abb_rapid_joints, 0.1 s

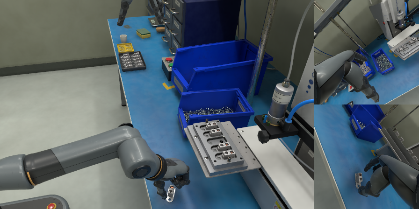R joints 19 26 -8 79 36 -56 -26, 650 -324 40, 10 -11 -99, 88 48 3, 32, tips 17 13 124, 26 79 125, 6 44 75, -13 40 67. L joints 90 44 -66 100 63 -87 74, 627 -6 423, 0 0 -100, -100 0 0, 96, tips 17 13 122, 29 -106 123, 6 -107 125, -18 -107 121. Torso joints 730. Camera 502 -787 692, 17 79 -59, 98 -22 0
T_ROB_R: MoveAbsJ [19.2,26.0,-7.8,78.8,36.3,-56.0,-26.0], vmax, fine, tool0;
T_ROB_R: g_MoveTo 31.8;
T_ROB_R: Set_thumb [17.0,13.2,123.6];
T_ROB_R: Set_index [26.5,79.0,125.0];
T_ROB_R: Set_middle [5.6,43.9,74.5];
T_ROB_R: Set_ring [-13.1,40.2,66.6];
T_ROB_L: MoveAbsJ [89.7,43.5,-65.8,99.6,63.1,-87.1,74.1], vmax, fine, tool0;
T_ROB_L: g_MoveTo 96.0;
T_ROB_L: Set_thumb [16.8,12.6,122.0];
T_ROB_L: Set_index [29.1,-106.0,123.5];
T_ROB_L: Set_middle [5.6,-106.9,124.6];
T_ROB_L: Set_ring [-18.0,-107.0,121.0];
Set_torso [730.1];

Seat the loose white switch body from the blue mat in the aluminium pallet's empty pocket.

T_ROB_R: MoveAbsJ [27.3,28.6,-4.6,66.9,57.4,-65.1,-48.2], vmax, fine, tool0;
T_ROB_R: g_MoveTo 31.9;
T_ROB_R: Set_thumb [16.9,12.8,123.6];
T_ROB_R: Set_index [26.8,79.0,125.0];
T_ROB_R: Set_middle [5.6,43.6,73.8];
T_ROB_R: Set_ring [-13.1,40.1,67.0];
T_ROB_L: MoveAbsJ [89.9,43.6,-65.7,99.7,63.2,-87.2,74.1], vmax, fine, tool0;
Set_torso [729.3];
